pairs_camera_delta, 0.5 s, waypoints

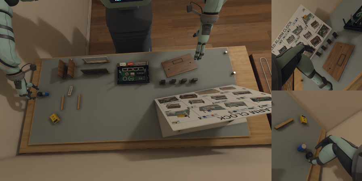R -533 14 681, 5 27 96, -13 96 -26, 22, tips 13 16 105, 13 64 105, 5 36 62. L 281 -205 607, 5 26 96, 4 -96 26, 81, tips 13 22 97, 18 -100 98, 4 -101 99. Base. Camera 682, -5 -26 -96

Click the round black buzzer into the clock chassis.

R: position x=+1 y=+4 z=+22 rotation rx=+0.3 ry=-0.3 rz=+0.6 grip=-1 thumb thumb_x=+0 thumb_y=-1 thumb_z=+0 index index_x=+0 index_y=+0 index_z=+0 middle middle_x=+0 middle_y=+0 middle_z=+0 | L: position x=+0 y=+0 z=+0 rotation rx=+0.0 ry=-0.1 rz=+0.0 grip=-1 thumb thumb_x=+0 thumb_y=+0 thumb_z=+0 index index_x=+0 index_y=-1 index_z=+0 middle middle_x=+0 middle_y=-1 middle_z=+0 | base forward=+0 left=+0 turn_left=+0.0
